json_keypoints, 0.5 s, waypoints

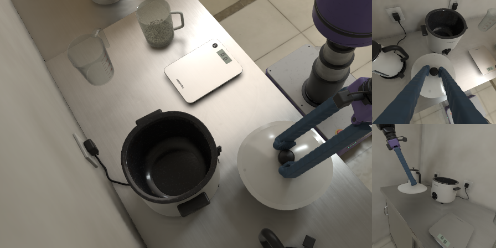R 356 -619 1063, -19 -38 -90, -90 44 1, 42. Camera 556 -914 1979, -42 13 -90, 53 84 -12
{"arm": {"points": [378.9, -573.3, 1171.1, 383.4, -632.6, 1062.4, 327.7, -605.1, 1062.8]}}

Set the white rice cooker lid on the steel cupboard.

{"arm": {"points": [376.1, -575.8, 1081.3, 377.0, -632.6, 972.3, 329.5, -609.2, 972.6]}}
